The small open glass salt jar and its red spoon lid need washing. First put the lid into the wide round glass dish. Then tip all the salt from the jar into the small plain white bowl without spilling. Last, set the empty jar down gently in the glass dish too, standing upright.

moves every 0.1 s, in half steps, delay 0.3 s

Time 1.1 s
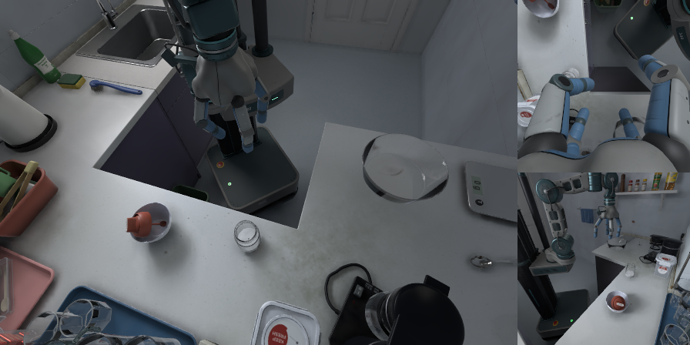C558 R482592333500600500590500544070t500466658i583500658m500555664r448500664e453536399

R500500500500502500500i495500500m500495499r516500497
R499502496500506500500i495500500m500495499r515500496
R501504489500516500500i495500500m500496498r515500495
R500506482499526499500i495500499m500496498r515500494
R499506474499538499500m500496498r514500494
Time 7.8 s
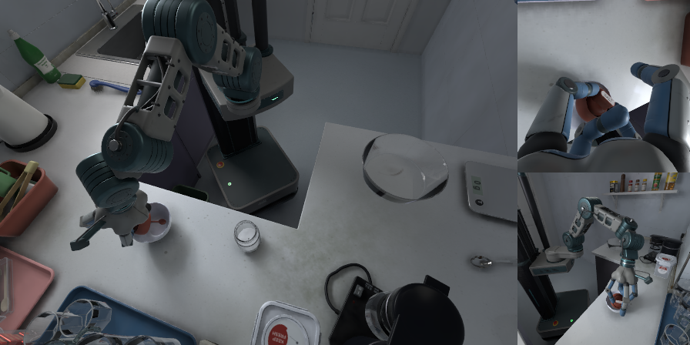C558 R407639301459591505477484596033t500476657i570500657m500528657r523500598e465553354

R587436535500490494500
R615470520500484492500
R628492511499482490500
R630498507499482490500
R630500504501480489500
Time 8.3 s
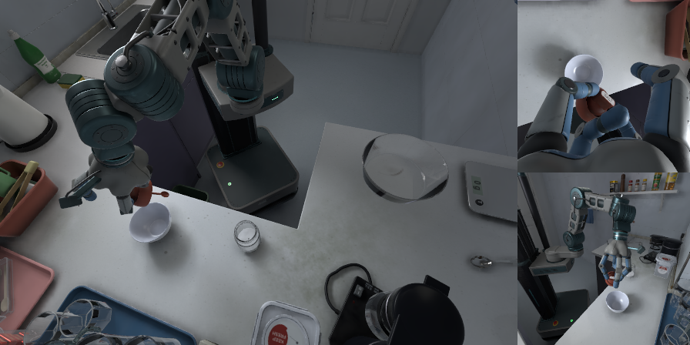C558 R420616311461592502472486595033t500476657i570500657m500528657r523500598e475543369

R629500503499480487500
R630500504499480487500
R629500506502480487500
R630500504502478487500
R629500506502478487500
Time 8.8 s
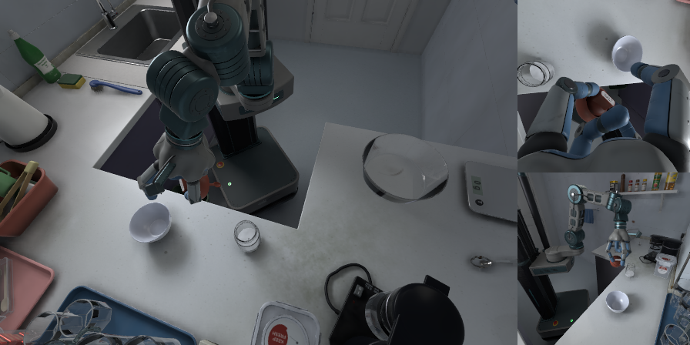C558 R454615312470595495455490589033t500476657i570500657m500528657r523500598e489539382

R628500511502480487500
R628500514503480489500
R627500515503480489500
R626500518506480489500
R626502521506480489500
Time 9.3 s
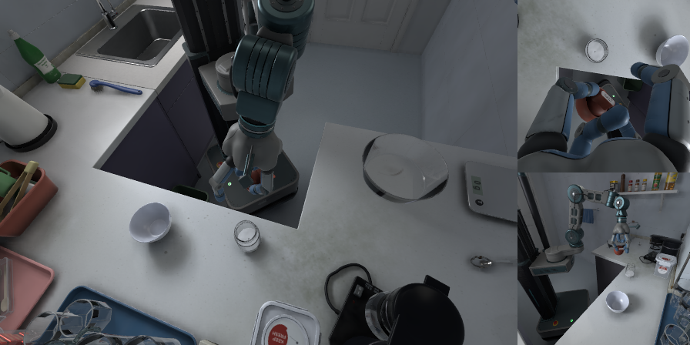C558 R489615314481598491438495578033t500476657i570500657m500528657r523500598e499538389

R626504521505480490500
R626506521505480490500
R628506517506482492500
R627510513506484492500
R628512511506484492500
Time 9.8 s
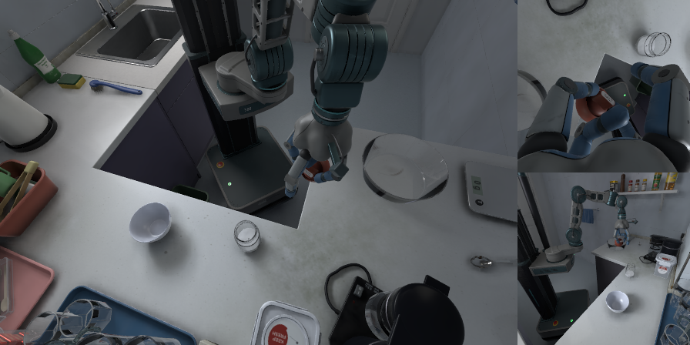C558 R524616319491599493424497565033t500476657i570500657m500528657r523500598e508539390

R627514510507484493500
R627514507507486493500
R621516507505486493500
R610514506505486493500
R588510505503490495500
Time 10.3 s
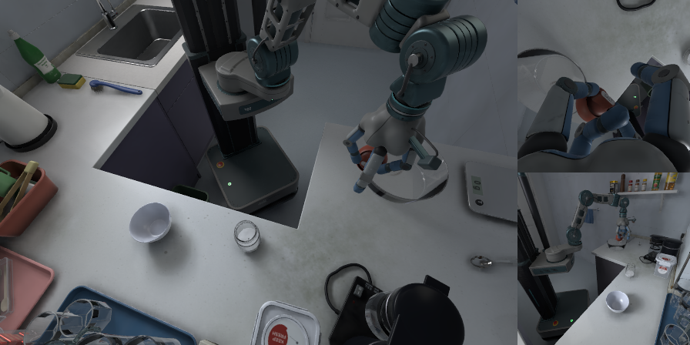C558 R558618323497600499415498552033t500476657i570500657m500528657r523500598e522545384

R561508502503494495500
R531506499502496496500
hold
hold
hold
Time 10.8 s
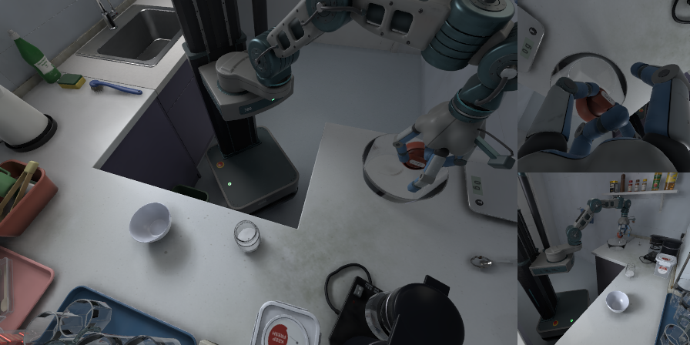C558 R585621326500600503410499543033t500476657i570500657m500528657r523500598e535557375

hold
hold
R494526500501494499500
R492554497503490497500
R495570497501492499500
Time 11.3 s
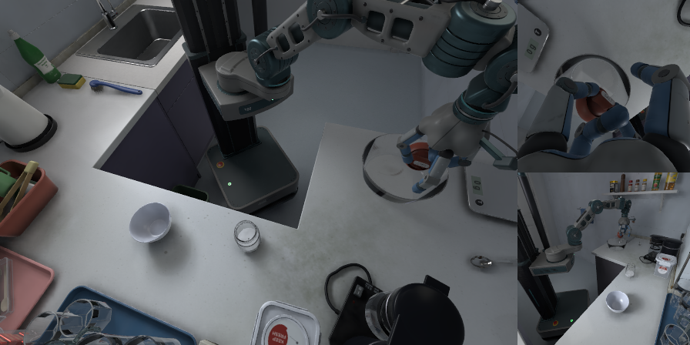C558 R586622325501600503409500542033t500476657i570500657m500528657r523500598e535558374

R496576498500496500500
R499576501500498500500
R499570499
R500552497
R500536500
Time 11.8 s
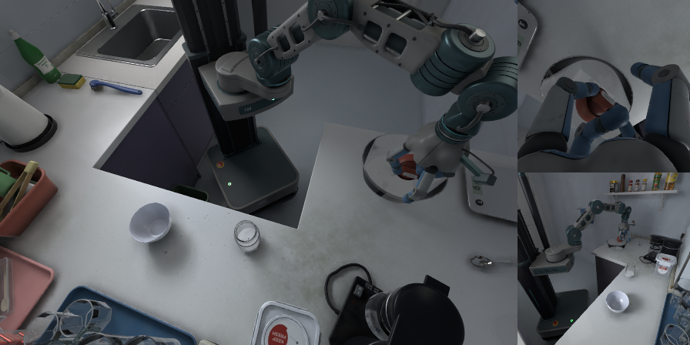C558 R585636325502600505407500537033t500476657i570500657m500528657r523500598e535559374

R501522501
R500516500
hold
hold
hold
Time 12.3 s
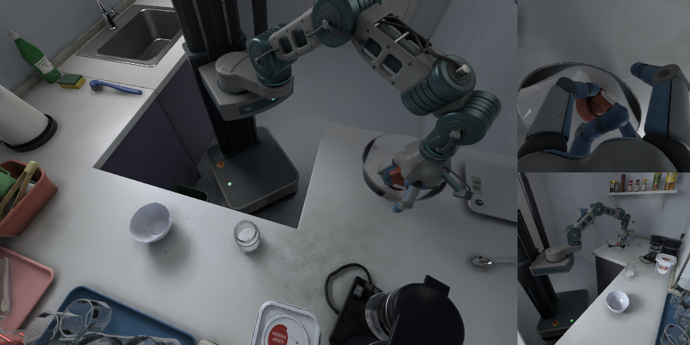C558 R585649325502600505407500537033t500476657i570500657m500528657r523500598e537562373

hold
Rt500487500m500505499
Rt500490498m500506499
Rt500492497m500506499
Rt500487499m500509500
Rt500487502m500511501
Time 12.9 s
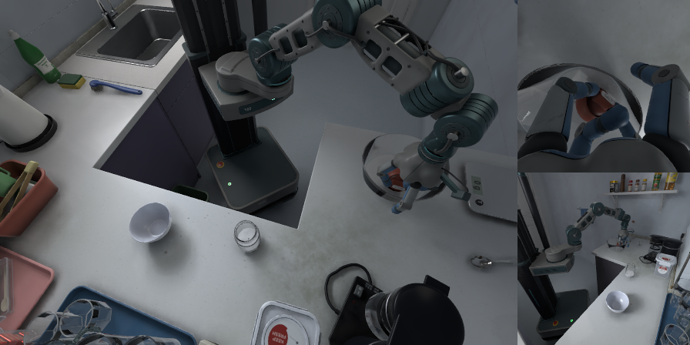C558 R585650325502600505407500537035t500475657i570500657m500529657r523500598e538562372

Rm500511502
Rt500497502m500507501
hold
Rm500501500
hold
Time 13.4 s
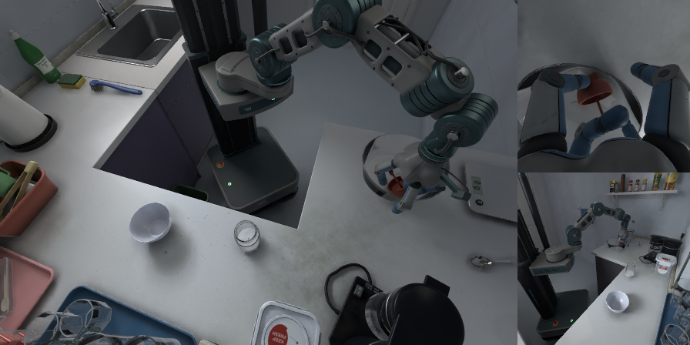C558 R585649325502600505407500537068t500455657i570500657m500542657r523500598e538562372

hold
R499478501
R499452501
R500424500
R494406500500498500500
R468404494499490496500
R433418488498482489500
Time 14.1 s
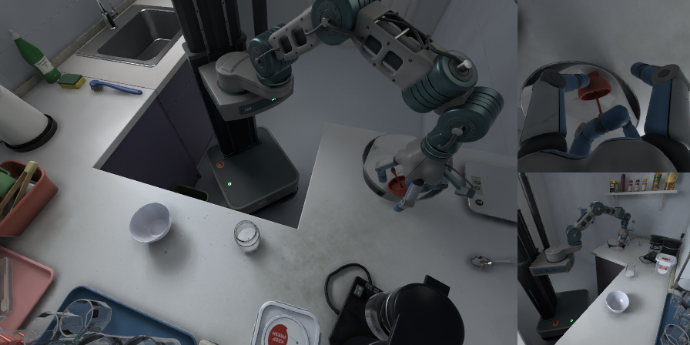C558 R585645325502600504407500537071t500455658i570500657m500545657r523500598e537560373

R398452479497474481500
R378486478495470480500
R370502477494466478500
R370504477491464478500
R370502477487464477500
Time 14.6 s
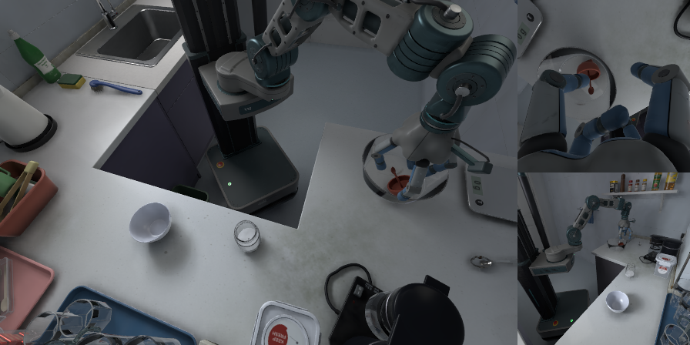C558 R573624322509600502404509525071t500455658i570500657m500545657r523500598e523549377

R372504477483464478500
R372504477478464479500
R372504477474464480500
R371504479470464481500
R372504480466464483500
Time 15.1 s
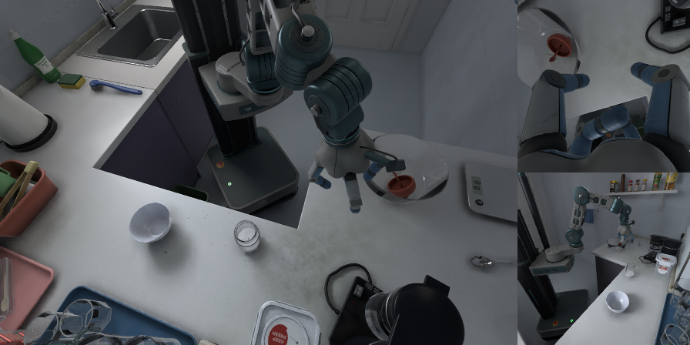C558 R539624316530595497405529491071t500455658i570500657m500545657r523500598e500540382

R374508479461464487500e435500491
R377512479458466489500
R379522479454468493500
R379528479453470496500
R388532483453474499500
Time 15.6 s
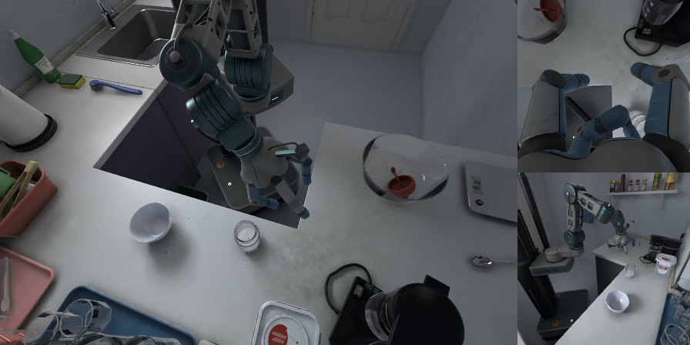C558 R505625310548586483420534451071t500455658i570500657m500545657r523500598e480539382

R400534485456478499500
R423530489466484501500
R444522491474488501500
R472510496
hold
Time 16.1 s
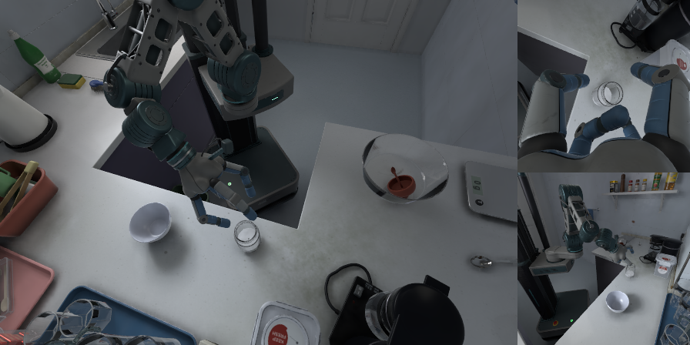C558 R475632305558572463438510422071t500455658i570500657m500545657r523500598e458542375

R500500500
hold
R501502499
R513514491
R526530482
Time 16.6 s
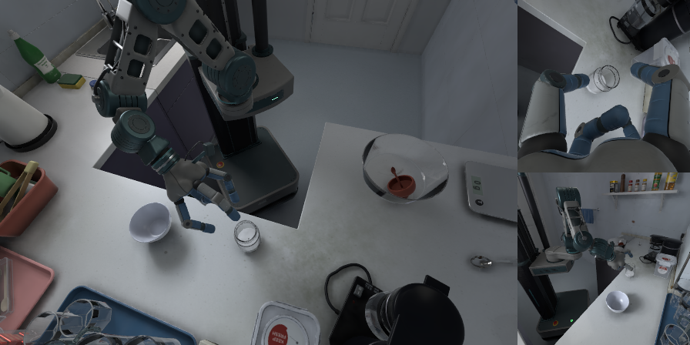C558 R468635304560568458442500418071t500455658i570500657m500545657r523500598e450544373

R538544474
R543548473
R537542475
R528532480
R522524486
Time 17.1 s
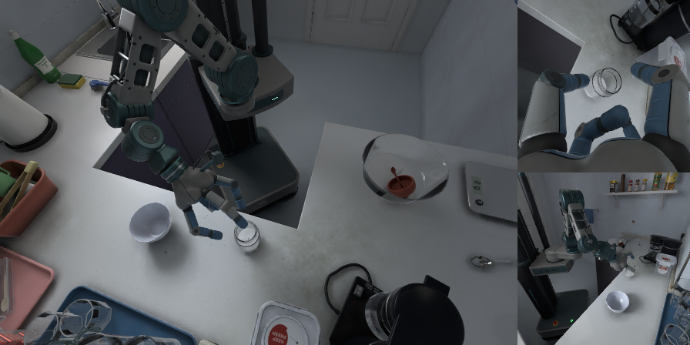C558 R471639301560568458442501418071t500455658i570500657m500545657r523500598e450547368

R518518490
R509510495
hold
hold
hold
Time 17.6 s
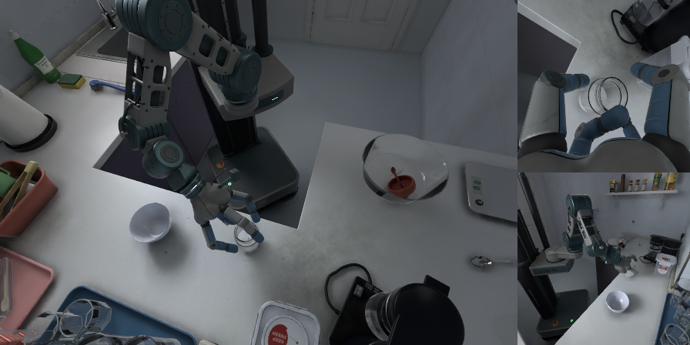C558 R480649295560568458442501418071t500455658i570500657m500545657r523500598e452551362

Rt500506500m500492501
Rm500494502
Rm500485496
Rt500502500m500485496
Rt500503499
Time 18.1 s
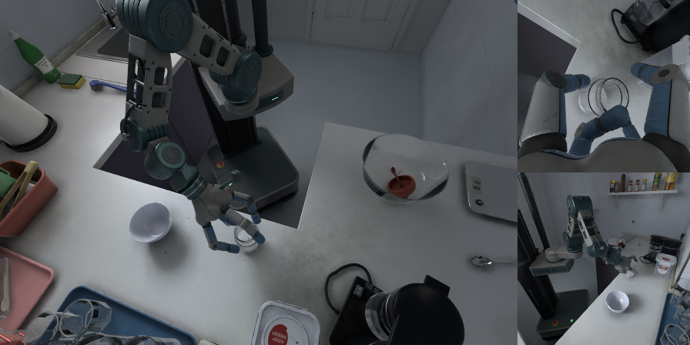C558 R480650295560568458442500419064t500458658i570500657m500542658r523500598e452552361

Rt500507499
Rt500510498
Rt500513497
Rt500515496
Rt500515495
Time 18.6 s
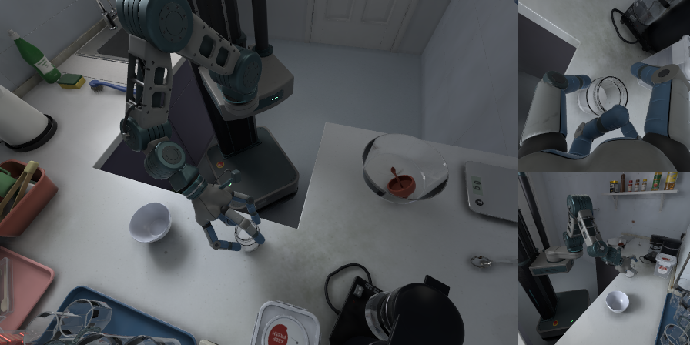C558 R480649295560568458442500419059t500458658i570500657m500536657r523500598e452552361

hold
hold
R499480499
R499454499
R500426500
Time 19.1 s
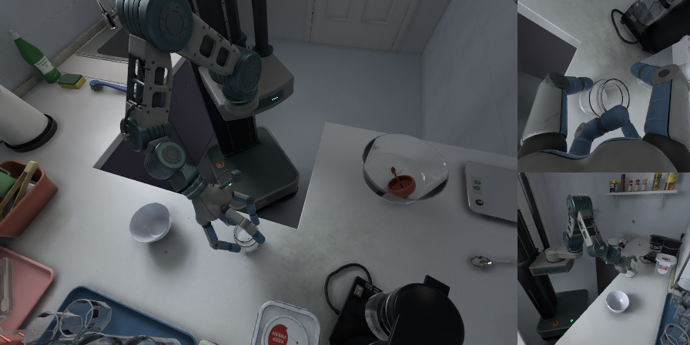C558 R480650295560568458442501418058t500463657i570500657m500541658r523500598e452552361

R496410501497502503500
R467418505495510512500
R437436511493520525500
R414466515490528533500
R403492517488530538500
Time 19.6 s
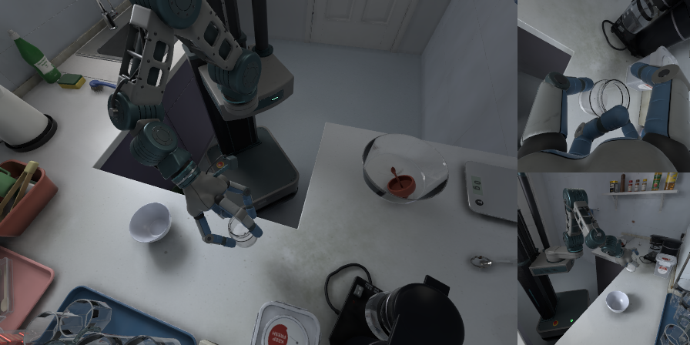C558 R479634295557569456441498420058t500464656i570500657m500541659r523500598e457545369

R396504516488532540500
R393506515488534543500
R394506517489534545500
R396506516489534545500
R396508516488534543500
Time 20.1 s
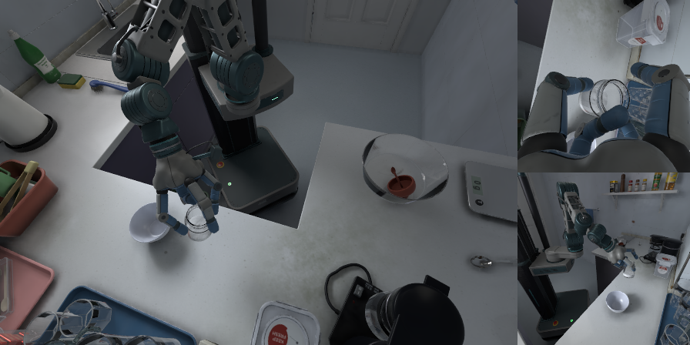C558 R454628298520576438427470439058t500464656i570500657m500541659r523500598e469538385

R394508517488534543500
R394508517488534543500
R394508514488536543500
R403508515489532542500
R414506512491528538500
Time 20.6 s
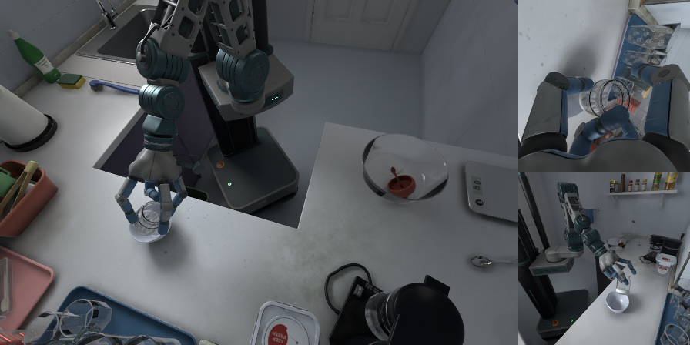C558 R425630302471567432431436467058t500464656i570500657m500541659r523500598e475537389

R430506509491524529500
R450504507493518522500
R474502504
R491500502500504506500
hold
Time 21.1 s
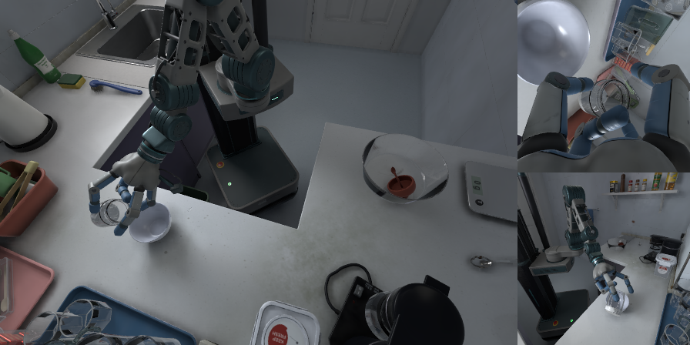C558 R401631305437547438448415489058t500464656i570500657m500541659r523500598e470541378

R501500499
hold
hold
hold
hold
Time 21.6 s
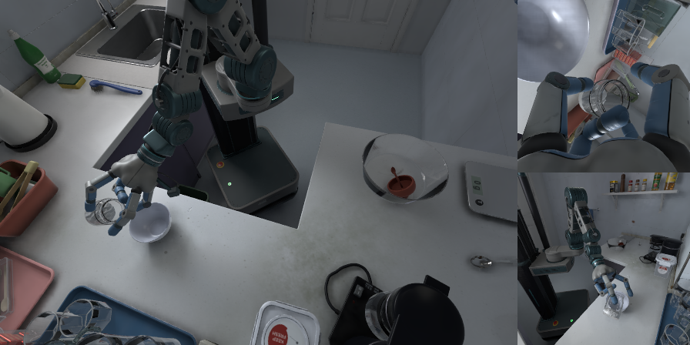C558 R399631306433544440451413491058t500464656i570500657m500541659r523500598e470543375

hold
hold
hold
hold
hold
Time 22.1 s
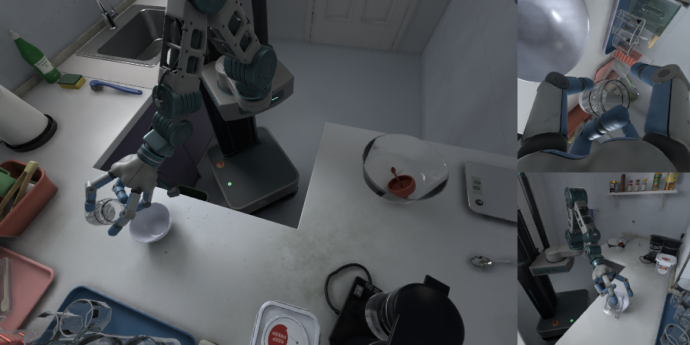C558 R399631306433544440451413491058t500464656i570500657m500541659r523500598e470543375

hold
hold
hold
hold
R501500499504496507500
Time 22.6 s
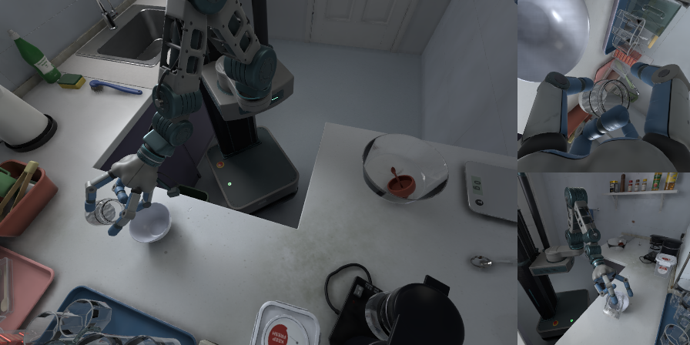C558 R399631306433544440451413491058t500464656i570500657m500541659r523500598e470543375

R501500499509492516500
R504500499513490523500
R504498499515488529500
R504500499517486531500
R503500497517486531500
R503500497517488531500
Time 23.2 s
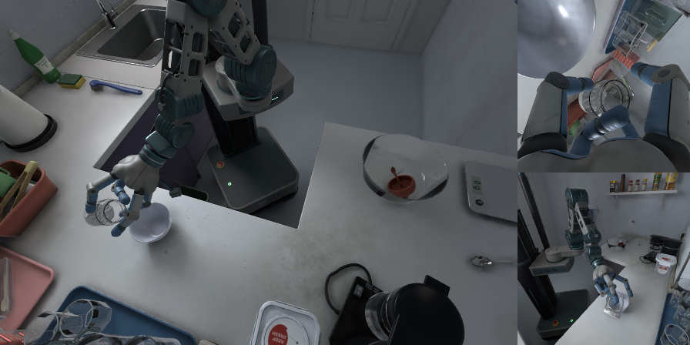C558 R399631305432541439460410484058t500464656i570500657m500541659r523500598e470544373

R506500497518488532500
R507500499518490532500
R507500499515490532500
R507502499515490532500
R506502497517492533500
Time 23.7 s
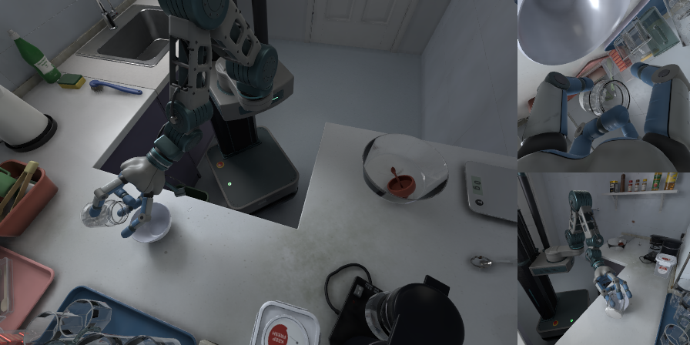C558 R400631305429531436490407465058t500464656i570500657m500541659r523500598e469547368

R506502497515494532500
R507500499514496531500
R507498499514496528500
R507496499514496525500
R506496500513498523500
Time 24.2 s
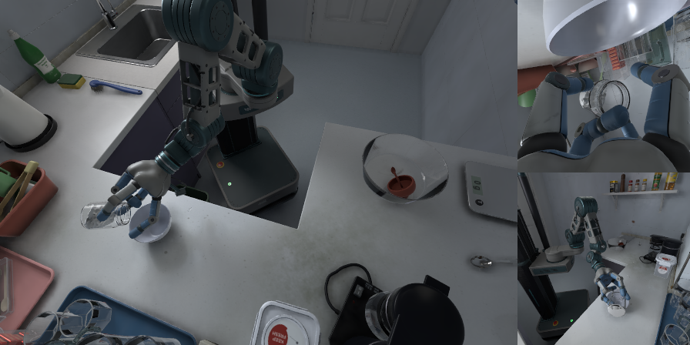C558 R402632304427520434520415452058t500464656i570500657m500541659r523500598e471555362

R504496502512498522500
R506494500512498519500
R506494500510498518500
R506494500508498517500
R506494500506500519500
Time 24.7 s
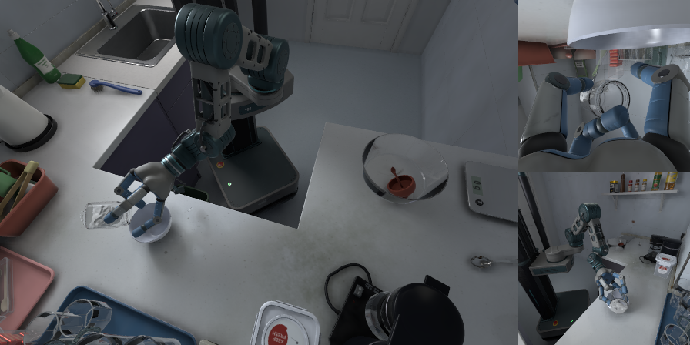C558 R404631304426513434538427443058t500464656i570500657m500541659r523500598e474561359

R504494502505500520500
R506492500500500521500
R507492502497500521500
R510492502497500521500
R510492502495502521500
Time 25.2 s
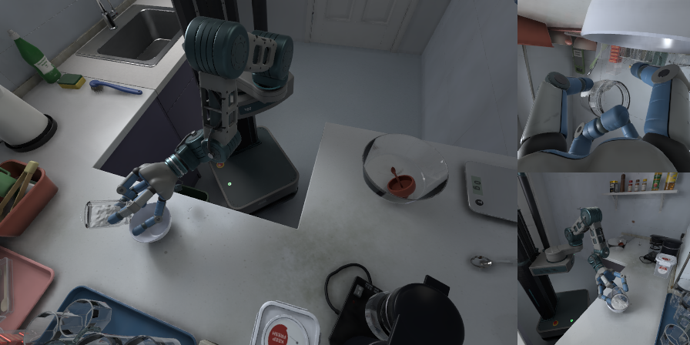C558 R405629304426505433552441438058t500464656i570500657m500541659r523500598e477567358

R508494500492502521500
R510494502492502521500
R511494503495502521500
R511494503496502520500
R510496502495502518500
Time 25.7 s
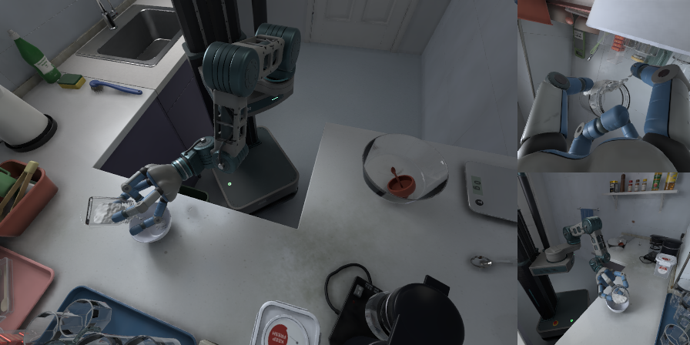C558 R407627304426488433562450440058t500464656i570500657m500541659r523500598e481581360

R506496500e515526538
hold
hold
hold
hold
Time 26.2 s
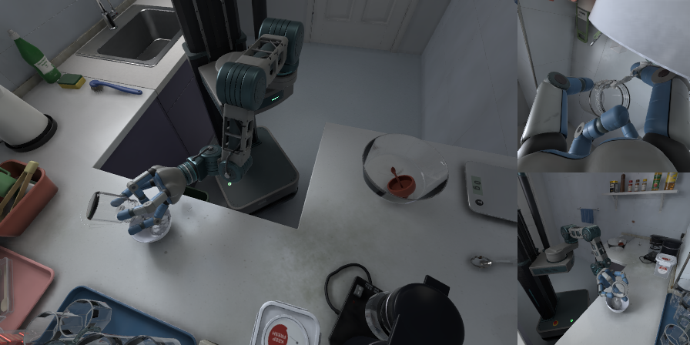C558 R410626305428474435569458441058t500464656i570500657m500541659r523500598e484593366

hold
R500500500
hold
hold
hold
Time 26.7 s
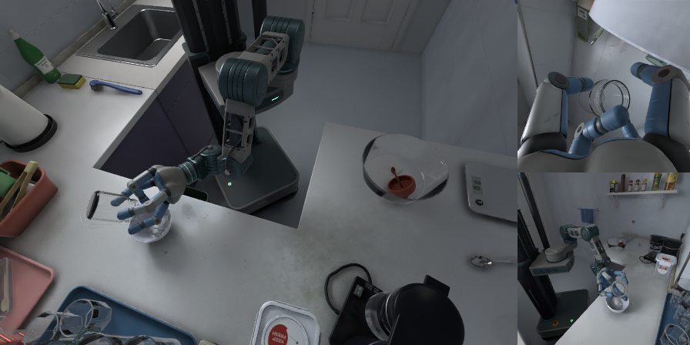C558 R410625305428474435569458441058t500464656i570500657m500541659r523500598e485593367

hold
hold
hold
R500494500495498491500
R500490500490496477500e509460516
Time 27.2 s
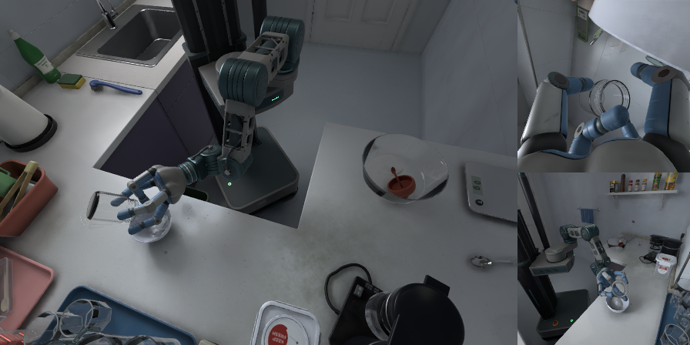C558 R410625305428474435569457441058t500464656i570500657m500541659r523500598e485593367

R501484501485496465500
R503478500481494458500
R506478500480492451500
R511478503480490448500
R525478507482488449500
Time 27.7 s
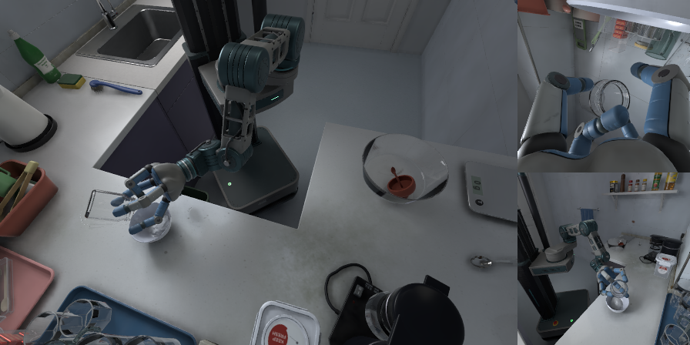C558 R410623305426482435560440447058t500464656i570500657m500541659r523500598e486585370

R536480508483486448500
R550482511483484448500
R562482515486482448500
R570484515489482448500
R577484514489480448500
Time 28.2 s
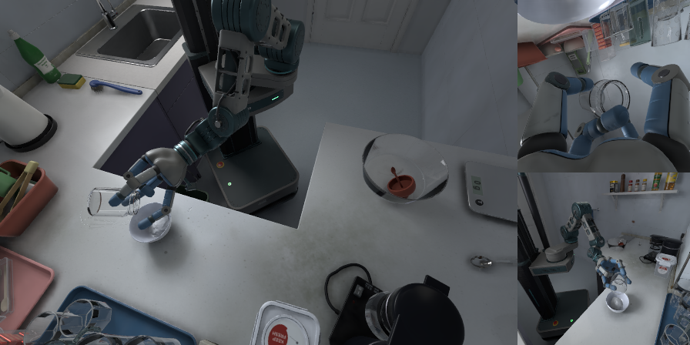C558 R416618306429504429529411466058t500464656i570500657m500541659r523500598e488560379

R587486513493478450500
R594486512497474449500
R600488510503472449500
R606490507507472451500
R609492505508472452500
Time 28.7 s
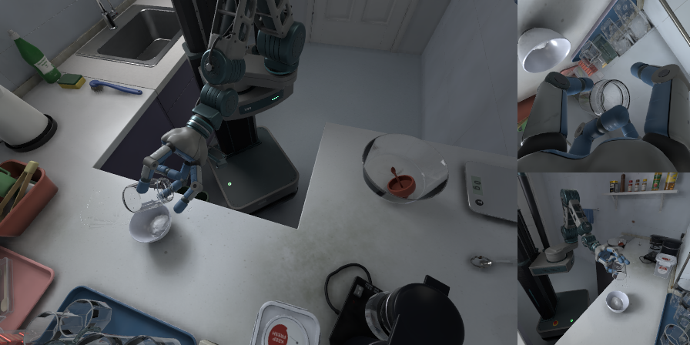C558 R437615310450526418488403477058t500464656i570500657m500541659r523500598e494543400

R612494505511472452500
R613496509515470454500
R617496511517470456500
R615498515518470460500
R615500520522470464500e506502513
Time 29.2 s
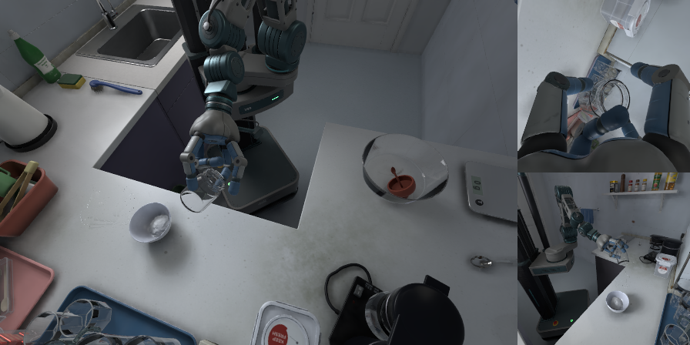C558 R467614312488546412455419463058t500464656i570500657m500541659r523500598e501538415

R615502526524470470500e505504512
R617502532527472476500
R616504533528472477500
R614506535528472480500
R613506536528472483500
